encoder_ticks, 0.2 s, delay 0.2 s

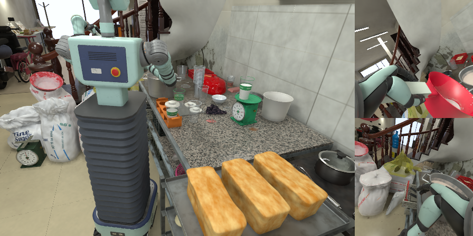R joints 43 15 -37 86 50 -76 78, 535 23 235, -6 45 -89, 100 7 -3, 81, tips 13 -22 96, 18 101 97, 3 101 98. L joints 51 21 26 112 74 -127 54, 541 298 542, 43 -28 -86, -90 -5 -44, 27, tips 13 -18 104, 18 -57 105, 4 -58 105. Torso joints 372. Base. Camera -1017 -445 731, 88 8 -47, 10 -99 3
2540,2224,1623,3025,2621,1180,2931,81,13,-22,96,18,101,97,3,101,98,2623,2287,2342,3321,2886,598,2665,27,13,-18,104,18,-57,105,4,-58,105,372,0,0,2048

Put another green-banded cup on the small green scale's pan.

2538,2225,1623,3027,2621,1180,2931,81,13,-22,96,18,101,97,3,101,99,2623,2287,2342,3323,2887,596,2667,12,14,-37,100,17,-45,102,4,-51,103,372,3,-4,2065
